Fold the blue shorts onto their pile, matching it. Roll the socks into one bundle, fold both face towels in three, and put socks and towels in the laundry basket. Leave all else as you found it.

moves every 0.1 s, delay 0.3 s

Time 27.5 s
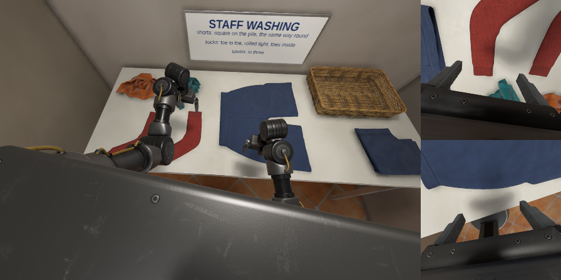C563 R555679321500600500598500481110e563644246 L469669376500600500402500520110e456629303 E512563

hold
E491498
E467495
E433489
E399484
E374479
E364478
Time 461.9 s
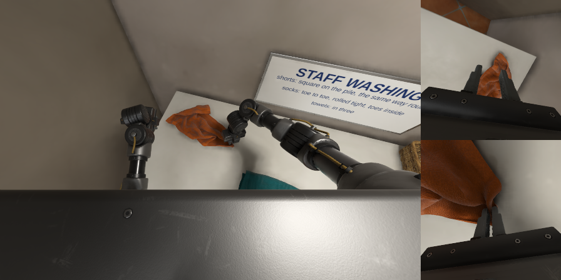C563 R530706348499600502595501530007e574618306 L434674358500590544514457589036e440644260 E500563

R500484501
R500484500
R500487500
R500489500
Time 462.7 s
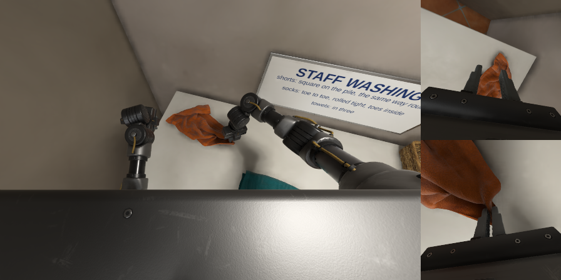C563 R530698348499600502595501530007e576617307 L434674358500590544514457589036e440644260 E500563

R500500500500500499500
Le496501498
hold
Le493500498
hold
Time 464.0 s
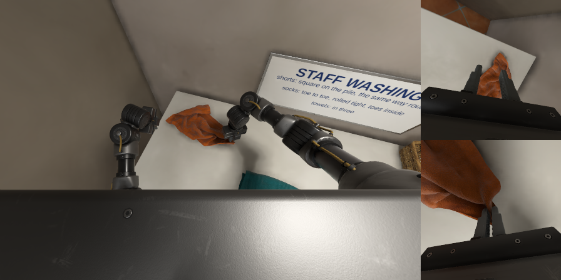C563 R530697348500600502595500530007e575616308 L434674358499590544514457589036e433643262 E500563

Le484494514
Le481493514
Le477492515
Le472490515
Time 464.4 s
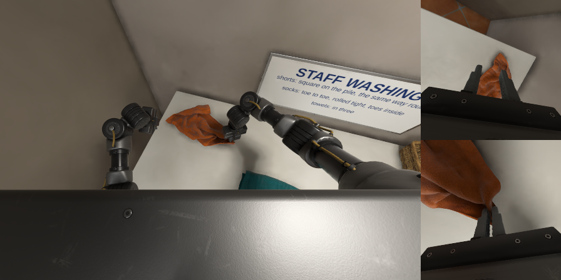C563 R530697348499600502595500530007e575616308 L434674358499590544514456589036e427642266 E500563

Le467487515
Le463484515
R499498501500499500500 L500500499e463482515
R496494503503496500500 L501498496499498496500e475487512
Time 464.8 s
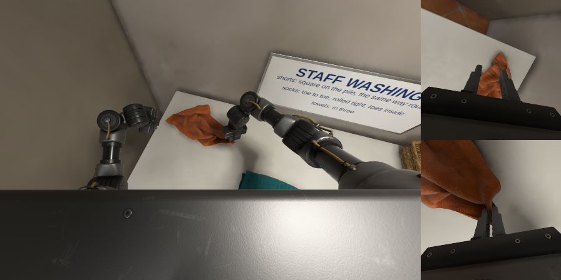C563 R530697348499600502595500530007e575616308 L434674358499590544515456589036e416638271 E500563

R492489507507492501500 L502494494499496493500e483489510
R491487508509490501500 L504491495499495491500e471482512
R491486508509489500500 L503493492498495491500e457472514
R490485508509489500500 L500495490497494491500e461474510
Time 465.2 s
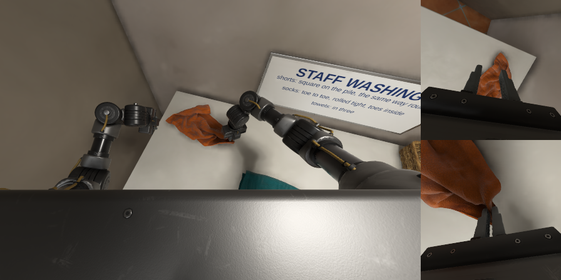C563 R528695349499600506594499535007e576616308 L434673357502590543510457589036e406632276 E500563

R488485509509489501500 L500496489496494491500e476484503
R489484509509489501500 L501494490497494491500e487492499
R491484508509489500500 L503493491498495491500e489494498
R492484508509490500500 L504493491498495491500e488495497
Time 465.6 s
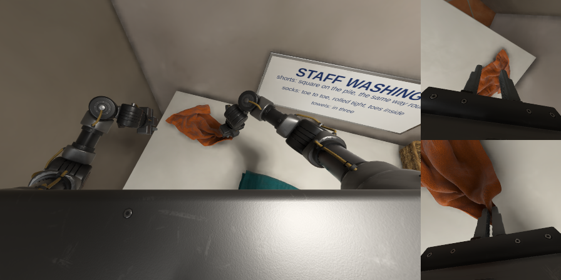C563 R524690353496598517588495548006e579616308 L435671354509591541499459591036e393624279 E500563

R491484507509490501500 L504493492498495492500e489494497
R491483508509489501500 L503493492498495492500e489494496
R492483507508489501500 L503493492498495492500e489494495
R493482507509489500500 L503494492498494491500e488495494
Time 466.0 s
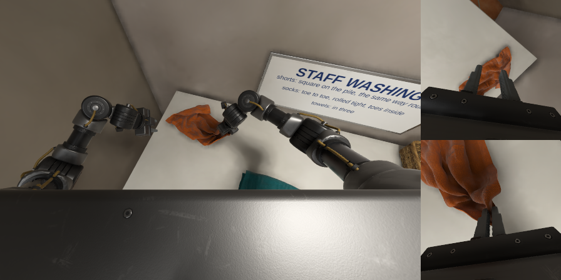C563 R521684356493596528580489559006e581615308 L436668350516590540488462592036e388622278 E500563

R492481507509489501500 L504493492498494491500e489495494
R493481506509489500500 L504494492498495491500e489495494
R494481506509489501500 L505493492498495491500e490495494
R495481505509489501500 L504494492498495492500e494500492
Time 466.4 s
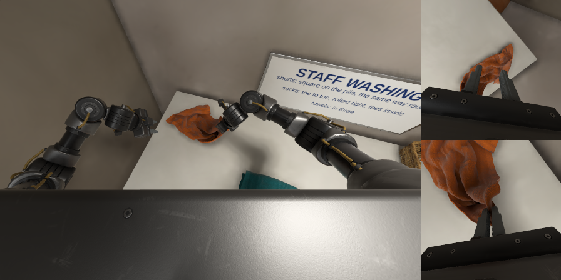C563 R518677359487592538571482568006e586613309 L437666347523589539476466591036e384620276 E500563

R496480506509489501500 L504493493498494492500e499504491
R496479505509490500500 L505493493498494492500
R497480505509490500500 L505493493498495491500
R498480504509489498500 L504494493498495491500
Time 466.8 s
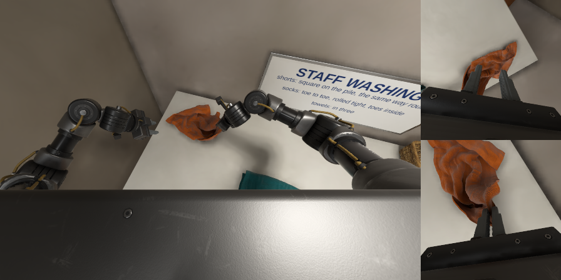C563 R515669361480587546561474575006e591610309 L439663344531587539467472590036e381620273 E500563

R499479505510489497500 L504494493498495491500
R499478504511489496500 L504493493498494492500
R499477504511489496500 L505493493498495492500
R499476504511489495500 L505493494498495492500
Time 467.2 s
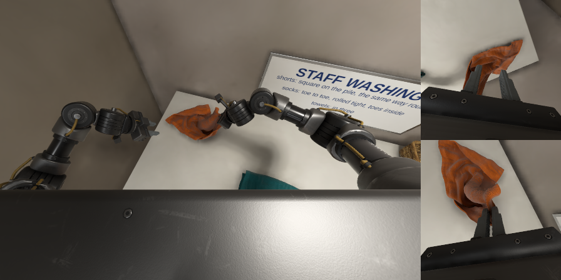C563 R514662363475581553549464579006e595607310 L440660342538584539457479588036e380621269 E500563

R499476504510489495500 L505494494498495491500e493498490
R499476504510489495500 L505493494498494491500e490496490
R499475504511489496500 L505494494498494492500e490495490
R498474504511489496500 L505494494498494492500e491496490
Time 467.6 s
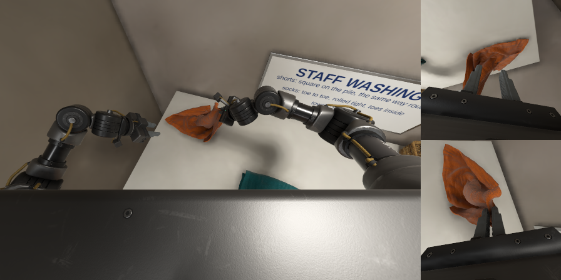C563 R514653364471574560535450579006e599603312 L442658340544581540449486585036e378621266 E500563

R499474504511489496500 L505493494498495492500e492497489
R499473504511489495500 L506493494498495491500e495499489
R499473503511489495500 L506493495499495492503e497502488
R499473503510489495500 L505494495501496493500
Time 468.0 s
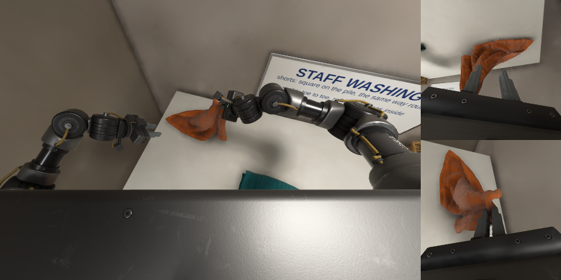C563 R513643366466567566520437575006e604598313 L444656337549577541441495581036e375619262 E500563

R499473503510489496500 L505494495503498495500
R499473503511489496500e512483502 L506493496504499495500
R498474502511489496500e511485501 L506493496504499496500
R499473503511489495500 L506494496504498496500
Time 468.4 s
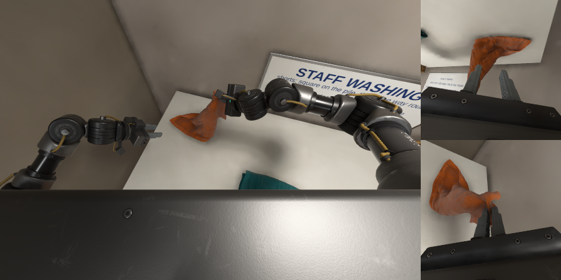C563 R513633367460560569506426567006e608593314 L446653335554571544437500578039e374620257 E500563

R499473502511489496500 L506494495504498496503
R499473501511489496500 L506494495504499496500
R499473501511489496500 L507493495504499496500
R498473501511489495500 L507493495504499496500
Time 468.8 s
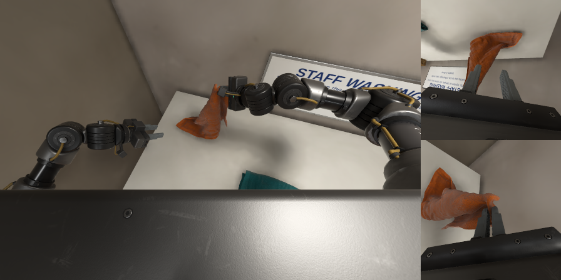C563 R512623368453553571492417556006e612587314 L448651334557566549435499576042e375622251 E500563

R499474501510489495500 L507494496504498495503
R498475500510489495500 L507494496504499495500
R498475500510489497500 L507494495503499496500
R498476499507490499500 L507493495503499496500
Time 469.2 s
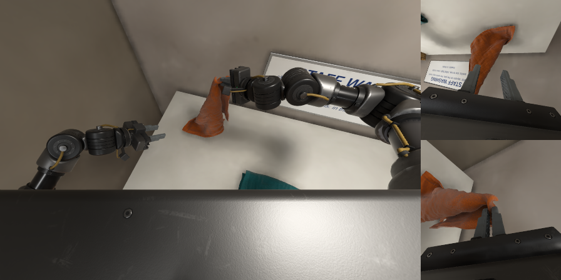C563 R512613369446546571480411542006e616583314 L451648332560560553434499575045e376624246 E500563

R499476499504490501500 L508493495504498496503
R498476498502489502500 L508494496504498496500
R499478498502489503500 L507494496504499496500
R499477498502489503500e508484498 L508494495504499496500
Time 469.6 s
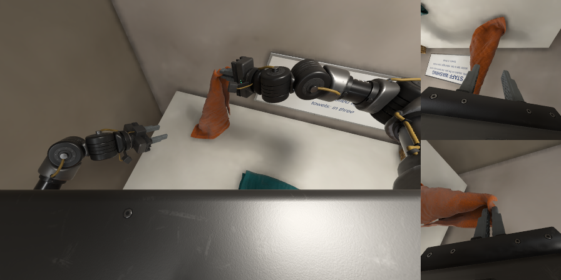C563 R511603368437540567473408530006e620579313 L454646330562554557433499574048e379626241 E500563

R499477498501490503500 L508494495504499495504
R499477498501490503500 L508494495504498495500
R499477497501489503500 L508493496504498496500
R499477497502489503500 L509493496504499496500
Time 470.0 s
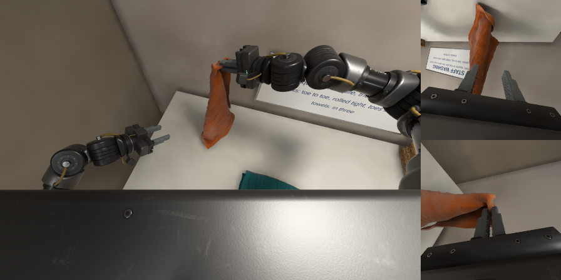C563 R511595368427537558472407524006e623573312 L457643329564548561432499573052e382629235 E500563

R500477497502489503500 L509494496504499496500
R500478497502490503500 L509494496504499496500
R500477496502489503500 L508494495504498496504
R500477496502489503500 L508494495504498496500
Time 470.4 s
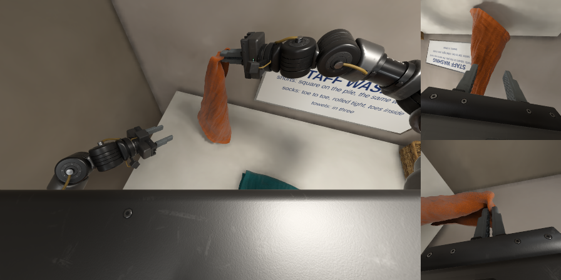C563 R510586367419533548473406518006e626569311 L460641327565541564430499572052e387631230 E500563

R500477496502489503500 L509494495504499496503
R500478496501490502500 L509494496504499495500
R501478496501490502500 L509494497504499495500
R501478496501490503500 L509494497504498496500
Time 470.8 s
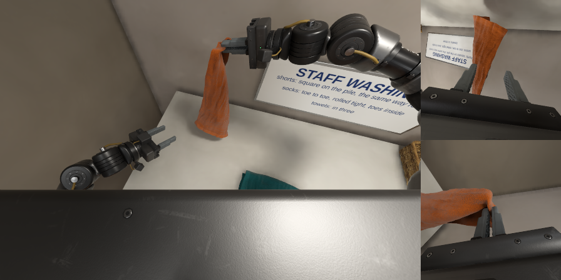C563 R510577365411528536474404512006e627566311 L463639325566534567429499570057e392634225 E500563

R501478495502489503500 L509494496504499496503
R501479494502489503500 L510494495503499496500
R501481495502490503500 L509495497503499496500
R500488497 L506496498
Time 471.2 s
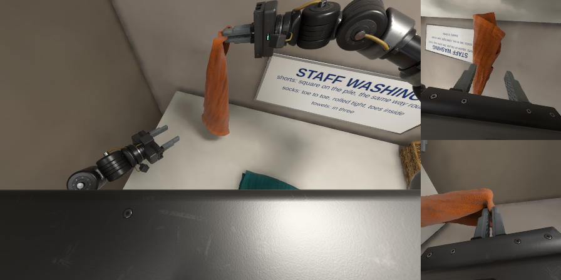C563 R511569364406525524476403507006e627562311 L467636324566526570427499569060e398636220 E500563

hold
hold
hold
R500499500
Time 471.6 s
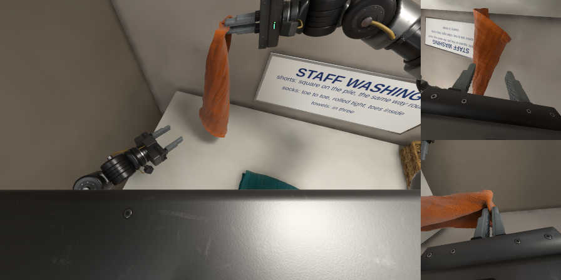C563 R511564362404522516478403504006e627561312 L469635323566522571427500568060e401637218 E500563

hold
hold
hold
hold
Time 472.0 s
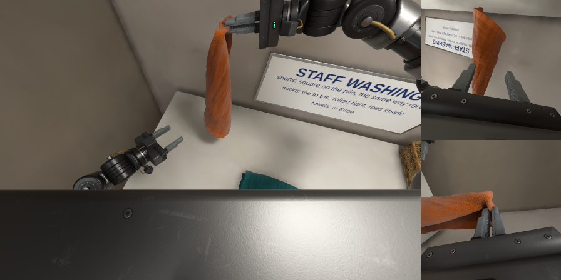C563 R511564362404522516478403504006e627560312 L469635323566522571427500568060e401637218 E500563

hold
hold
hold
hold
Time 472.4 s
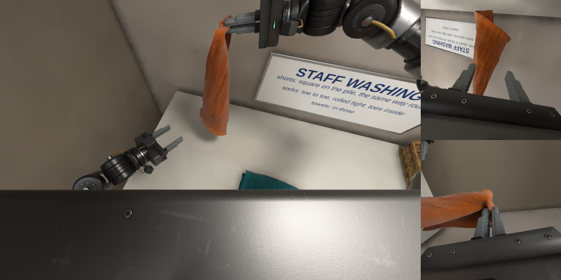C563 R511564362404522516478403504006e627560312 L469635323566522571427500568060e401637218 E500563

hold
hold
hold
hold
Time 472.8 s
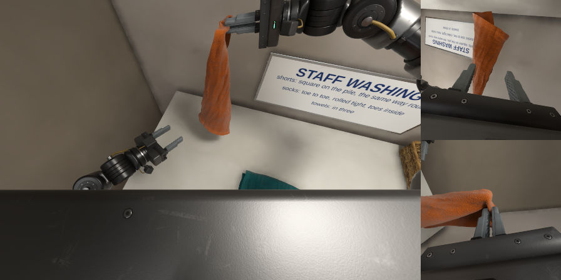C563 R511564362404522516478403504006e627560312 L469635323566522571427500568060e401637218 E500563

hold
hold
hold
hold
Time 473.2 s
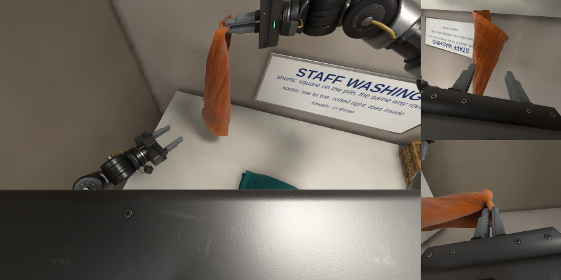C563 R511564362404522516478403504006e627561312 L469635323566522571427500568060e401637218 E500563

hold
hold
hold
hold
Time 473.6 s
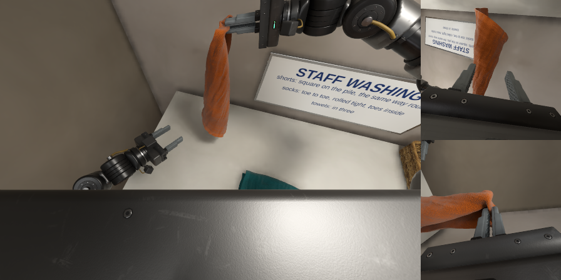C563 R511564362404522516478403504006e627561312 L469635323566522571427500568060e401637218 E500563

hold
hold
hold
hold
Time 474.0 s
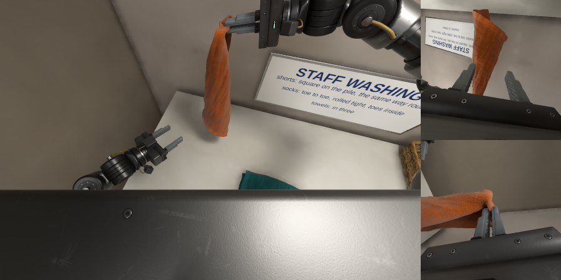C563 R511564362404522516478403504006e627561312 L469635323566522571427500568060e401637218 E500563

hold
hold
hold
hold
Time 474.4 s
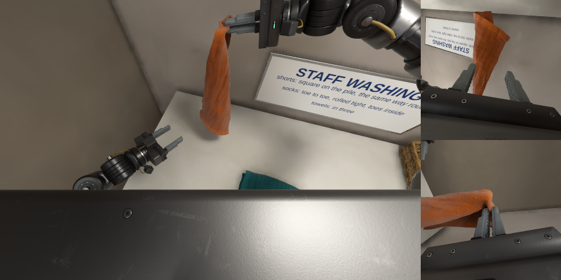C563 R511564362404522516478403504006e627560312 L469635323566522571427500568060e401637218 E500563

hold
hold
hold
hold
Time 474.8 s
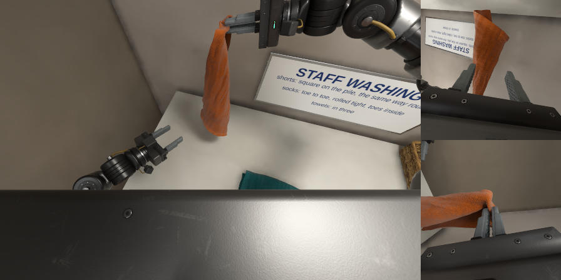C563 R511564362404522516478403504006e627560312 L469635323566522571427500568060e401637218 E500563

hold
hold
hold
hold
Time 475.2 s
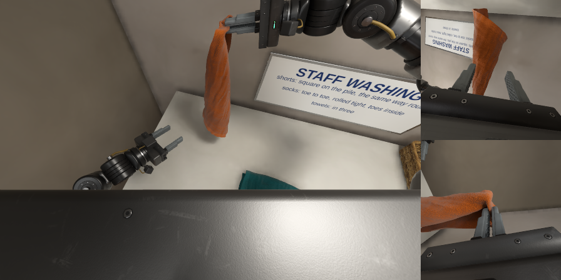C563 R511564362404522516478403504006e627561312 L469635323566522571427500568060e401637218 E500563

hold
hold
hold
hold
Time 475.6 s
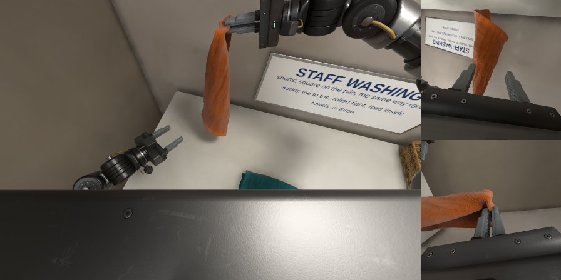C563 R511564362404522516478403504006e627561312 L469635323566522571427500568060e401637218 E500563

hold
hold
hold
hold
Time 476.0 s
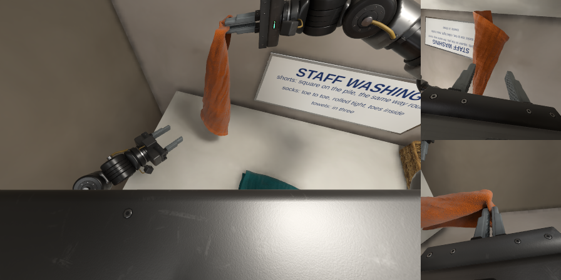C563 R511564362404522516478403504006e627561312 L469635323566522571427500568060e401637218 E500563

hold
hold
hold
hold
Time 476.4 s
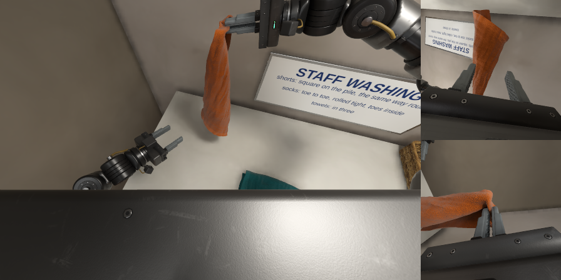C563 R511564362404522516478403504006e627561312 L469635323566522571427500568060e401637218 E500563

hold
hold
R500500500504498500500e500496501 L499500501
R500500500508497499500 L499500502500501500500
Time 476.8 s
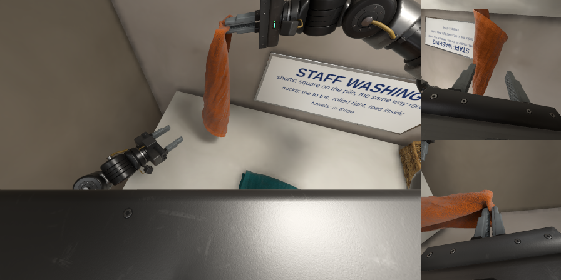C563 R511564362404522516478403504006e627561312 L469635323566522571427500568060e401637218 E500563

R501500500511496499500 L499500502500502500500
R500499500511495499500 L499499502
R501499500512495499500 L499499503500502499500
R501499500513495498500 L499499503501503499500
R501500500515494498500 L498500503501503500500
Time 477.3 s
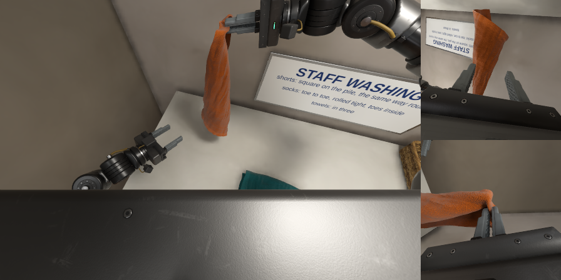C563 R511564362403522515477403493006e627559312 L469635324568522570428500569060e400637219 E500563

R500499500515494498500 L498500503500503500500
R500500500516494499500 L498499504500503500500
R501499500517493499500 L498499504500503500500
R501500500518493499500 L498499504500503500500
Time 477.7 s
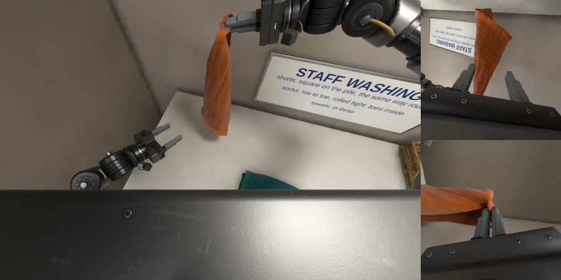C563 R511563363403522511476406474007e627558313 L468635325570521568430500572060e397636222 E500563

R501499500519493499500 L499499504500504499500
R501499500519493499500 L498499504500504499500
R501499501520492499500 L498499504501504500500
R501499500520492499500 L498499504501504500500
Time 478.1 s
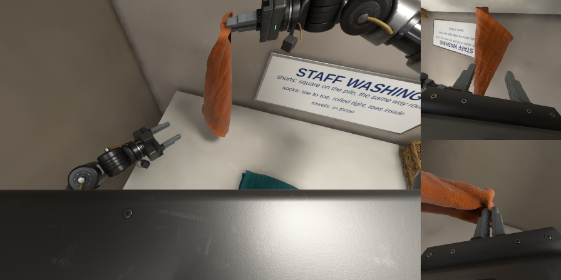C563 R512563363402521508478415452007e626557313 L468634327573521565433500574060e394635226 E500563

R501500500521492500500 L498499505500504500500
R501499500521492500500 L498499505500504499500
R501499500522492501500 L498499505500504500500
R501499500522492501500 L498499505500504500500
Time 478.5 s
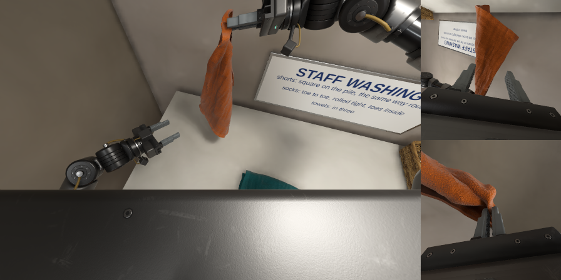C563 R512563363402520503484431429007e626556313 L467634328576520561437500578060e391634230 E500563

R501500500522492501500 L497499505500504500500
R501499501523492501500 L497499504500504499500
R501499500523492501500 L497500505500504499500
R502499500523492502500e498491501 L498499505501505500500
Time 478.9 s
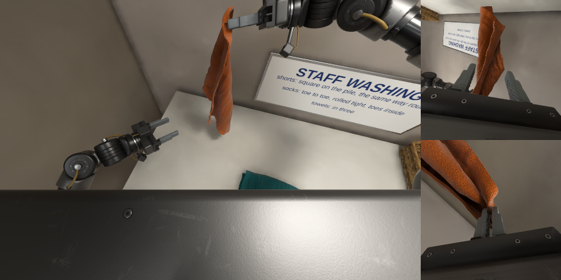C563 R513563363402519498493454411007e625555314 L466634330580520557442500581060e388633235 E500563

R502499500523491502500 L498498505501505500500
R501500501523492502500 L498499504500504500500
R501500501522492502500 L497500505500504499500
R501499500522492503500 L497499505500504499500
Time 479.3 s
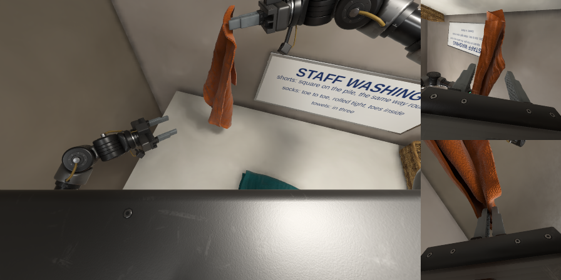C563 R513563363402518493504483401007e624552315 L465634332583519552447500585060e386631239 E500563

R501499500522492503500 L497499505500504500500
R501500500522492504500 L498499504500504500500
R501499500521493504500 L498499505501504500500
R502499500520493504500 L498499504501504500500
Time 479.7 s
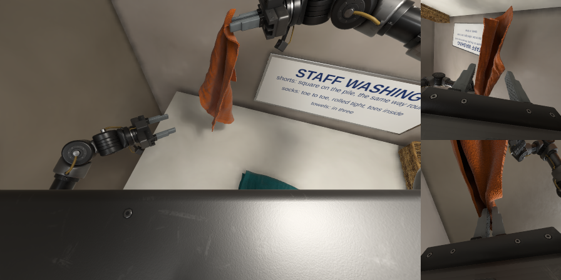C563 R514564363402518488514513402007e622551316 L464634334586518548451501587060e384630244 E500563

R501499500520493504500 L498499504500504500500
R501499500520493504500 L498499504500504500500
R500500500519493504500 L498499504500504499500
R501499500518494504500 L498499504500504499500
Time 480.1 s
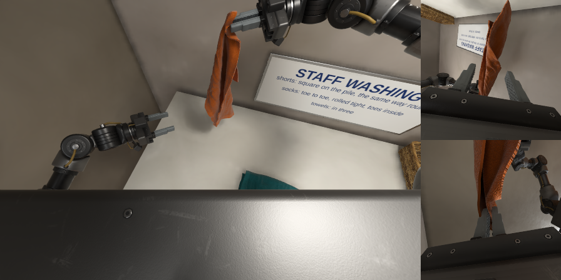C563 R514564364403517483522540411007e621549317 L463634336588518543456500590060e383629248 E500563

R501500500517494504500 L498499504500503500500
R501499500516495504500 L498499504500503500500
R501499500515495504500 L498499503501503500500
R501499500515495504500 L498500503500503500500
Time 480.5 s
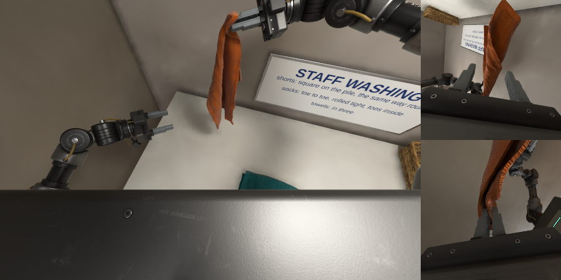C563 R514564364404516479526562426007e619548318 L463633338591517539461500592060e382627252 E500563

R501499500514495504500 L498499503500502500500
R501500500513496503500 L498499502500502500500
R501499500512496503500 L499500502500502500500
R501499500511496503500 L499500502500503500500
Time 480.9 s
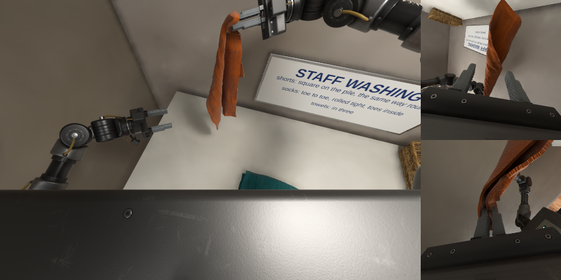C563 R515563364404516475527577443007e618547319 L462633339592517535464500593060e381626255 E500563

R500500500510496503500 L499499502
R500500500506498502500
hold
hold
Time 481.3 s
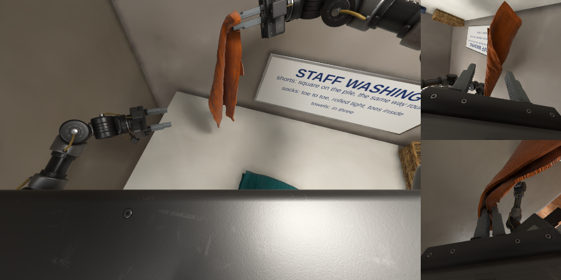C563 R515563364405515473527586457007e617546320 L461633340593517532467500595060e380625258 E500563

hold
hold
hold
hold
